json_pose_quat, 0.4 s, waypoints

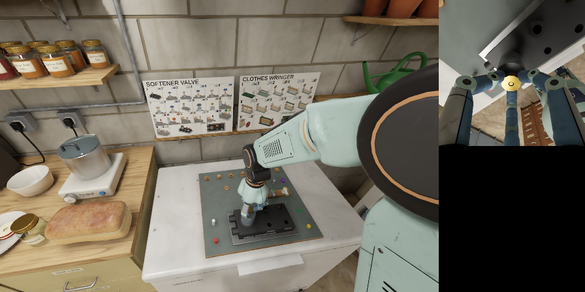R 373 42 147, 0 0 -100, -94 -35 0, 23, tips 0 -20 146, 16 9 146, -18 10 146. Base. Camera 56 197 704, 77 -12 -63, -15 -99 0
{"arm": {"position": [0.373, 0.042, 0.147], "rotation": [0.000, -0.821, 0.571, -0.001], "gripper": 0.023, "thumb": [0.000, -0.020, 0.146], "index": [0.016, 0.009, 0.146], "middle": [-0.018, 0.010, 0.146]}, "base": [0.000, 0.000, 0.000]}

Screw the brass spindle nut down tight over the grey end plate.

{"arm": {"position": [0.373, 0.041, 0.147], "rotation": [0.000, -0.822, 0.570, -0.002], "gripper": 0.009, "thumb": [0.000, -0.018, 0.145], "index": [0.013, 0.009, 0.145], "middle": [-0.015, 0.008, 0.145]}}
